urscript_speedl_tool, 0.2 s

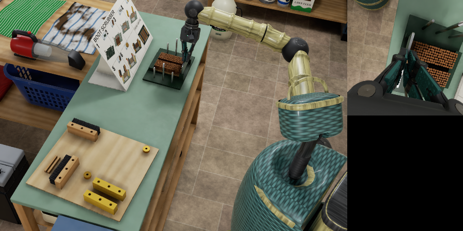R 133 1312 1546, -8 97 -25, -95 0 32, 5. Camera 1417, 4 75 66, 100 -5 0

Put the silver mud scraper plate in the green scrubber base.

speedl(in_tool([-0.005, -0.002, 0.013, 0.00, 0.00, 0.00]), a=5)
rq_move(255)
